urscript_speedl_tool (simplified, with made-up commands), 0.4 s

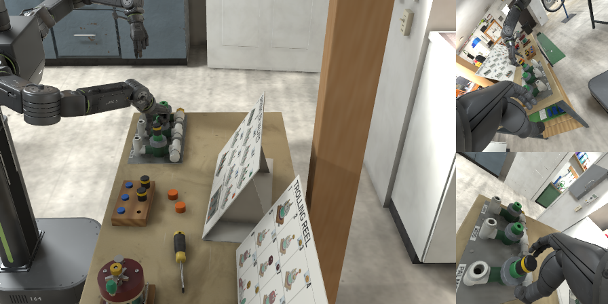R -238 877 1430, 0 100 0, 55 0 84, 61, tips 12 -1 102, 20 72 106, 6 72 105, -8 34 55, -18 33 50. L -358 792 1856, 1 100 0, -29 0 96, 31, tips 13 -17 105, 20 -61 105, 6 -61 105, -9 -34 55, -18 -32 50. Base. Camera 995, 0 56 83, 100 -1 0

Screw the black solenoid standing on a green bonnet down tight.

right: speedl(in_tool([0.001, 0.003, 0.000, 0.00, 0.00, 0.00]), a=5)
right: rq_move(84)
right: set_thumb([0.002, 0.019, 0.007])
right: set_index([0.000, 0.000, 0.000])
right: set_middle([0.000, 0.000, 0.000])
right: set_ring([0.000, 0.000, 0.000])
right: set_little([0.000, 0.000, 0.000])
left: speedl(in_tool([-0.002, 0.003, 0.001, -0.01, 0.00, 0.00]), a=5)
left: rq_move(156)
left: set_thumb([0.000, 0.000, 0.000])
left: set_index([0.000, 0.000, 0.000])
left: set_middle([0.000, 0.000, 0.000])
left: set_ring([0.000, 0.000, 0.000])
left: set_little([0.000, 0.000, 0.000])
set_base([0.000, 0.000, 0.003])
